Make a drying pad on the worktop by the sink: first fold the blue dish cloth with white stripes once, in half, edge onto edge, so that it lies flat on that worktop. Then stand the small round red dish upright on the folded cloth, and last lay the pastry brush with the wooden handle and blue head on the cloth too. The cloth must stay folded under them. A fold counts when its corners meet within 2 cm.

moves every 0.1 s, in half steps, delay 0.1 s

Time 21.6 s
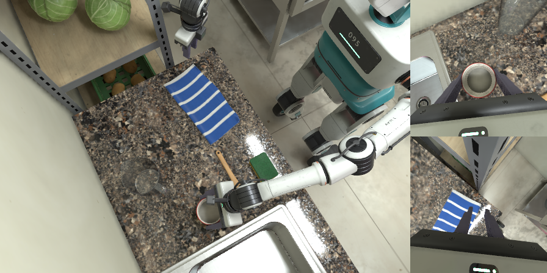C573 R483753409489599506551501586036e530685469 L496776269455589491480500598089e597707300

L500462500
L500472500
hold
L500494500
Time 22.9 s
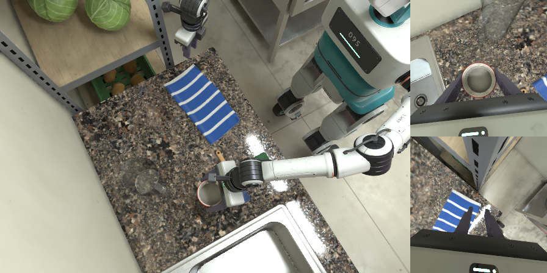C573 R483753409489599506551501586036e530685469 L497767285454588490480500598089e602693298

L509494619
L510498617
L509500611502498500500
L509500605
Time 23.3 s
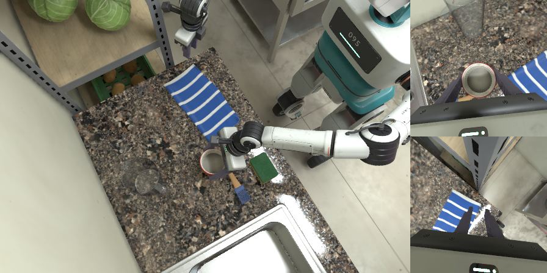C573 R483753409489599506551501586036e530685469 L500767311455589490480501598089e601685303

L509500603
L509502603
L507504602
L506508596
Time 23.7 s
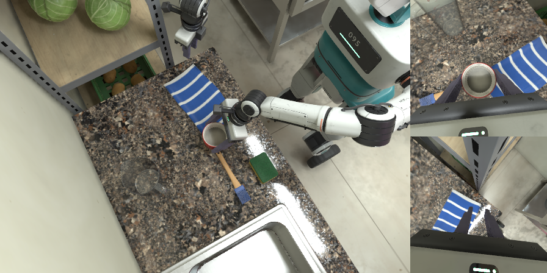C573 R483753409489599506551500586036e530685469 L502767334454588490479500598089e597680313

L508520574
L505530548
L501538523
L501538506e488528497
